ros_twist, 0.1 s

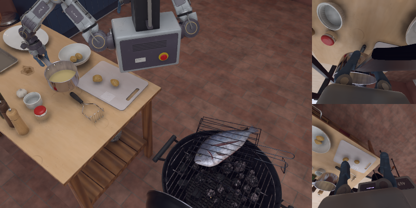R 309 46 1104, 0 0 -100, 0 -100 0, 72. L 144 521 960, -19 -16 -97, 65 -76 0, 17. Base. Camera -1054 197 1908, 63 -15 -76, -23 -97 0

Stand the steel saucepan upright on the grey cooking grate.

right_twist: {linear: {x: 0.000, y: 0.000, z: 0.000}, angular: {x: 0.00, y: 0.00, z: 0.00}}
right_gripper: {position: 0.072}
left_twist: {linear: {x: 0.001, y: 0.004, z: -0.005}, angular: {x: -0.05, y: 0.05, z: 0.00}}
left_gripper: {position: 0.000}
cmd_vel: {linear: {x: -0.131, y: -0.109}, angular: {z: 0.05}}
